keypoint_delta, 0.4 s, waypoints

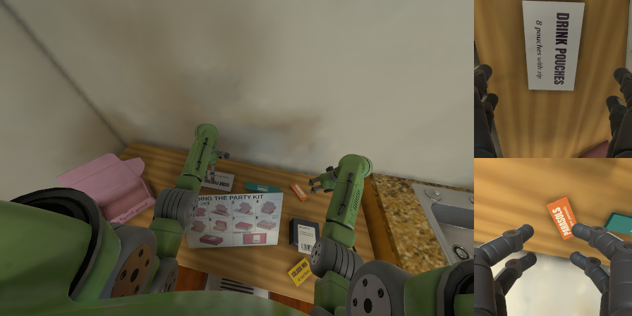R 391 690 333, -1 98 17, -100 0 -6, 40, tips 19 -28 147, 18 28 147, -18 28 147, -18 -28 146. L -126 707 459, 0 100 0, -20 0 -98, 126, tips 19 73 146, 18 -74 147, -18 -74 146, -18 74 147. Base. Camera 862, 0 81 59, 100 0 0

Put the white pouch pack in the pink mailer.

R499500500i500501500m500500500r500500500 L504640502498499500501500499i500500499m500500500r500500499 B500500500
